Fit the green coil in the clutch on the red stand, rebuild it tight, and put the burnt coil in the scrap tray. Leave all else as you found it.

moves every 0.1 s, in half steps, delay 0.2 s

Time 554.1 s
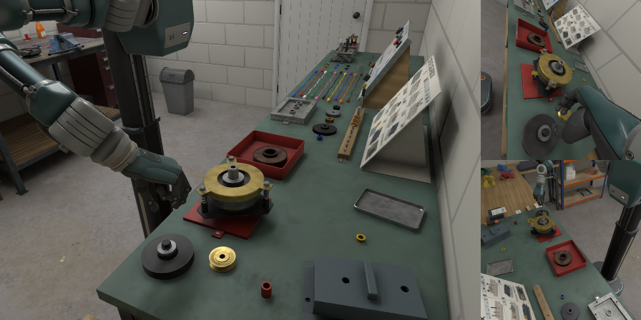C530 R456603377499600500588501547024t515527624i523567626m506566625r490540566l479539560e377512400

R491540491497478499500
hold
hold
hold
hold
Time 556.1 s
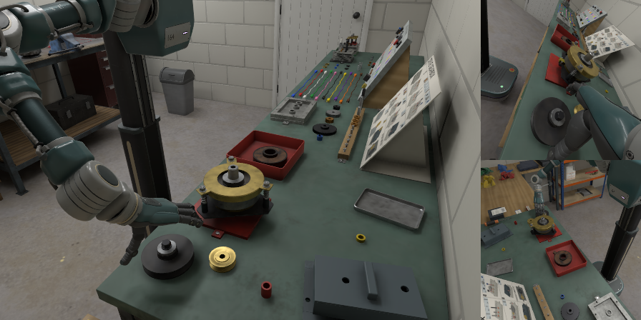C530 R453623372500600500569500573096t515469611i521625611m504626612r487626609l471620590e391523393

R499522503t500502501i500497502r500499501
Rt500501500i500497501
Rt500499499i500499500
Rt499500500i500499501r500497502l500498502
Rt500504502i500497502m500498501r500493505l500494505
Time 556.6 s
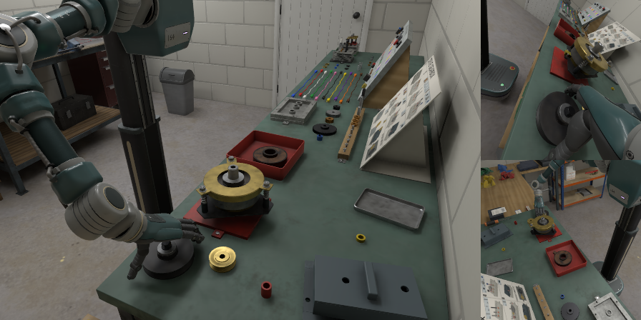C530 R453631372500600500568500573096t515472614i521620615m504621616r488621612l472618592e395528392

Rt500503502i500497502m500496503r500497502l500497503
Rt500504503i500495503m500495503r500496503l500496504
Rt500503503i500496503m500496504r500496503l500496503
Rt500503502m500495503l500495504
Rt501503501i500501499m500495503r500495503l500496503
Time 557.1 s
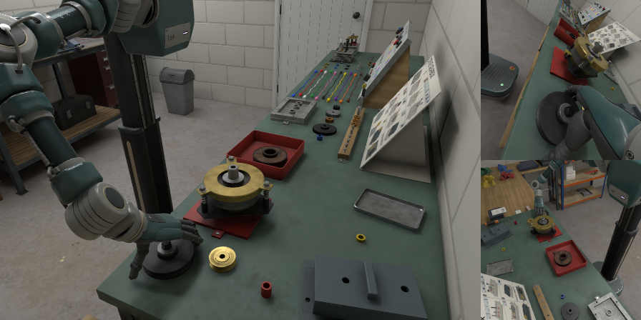C530 R453631372500600500568500573096t515476616i521616618m504616619r488616616l472612596e395528392

Rt500504502m500494503r500494503l500495503
Rt500504502m500499500r500494503l500494504
Rm500500499r500499500
Rt500505503i500501500
Rl501498501
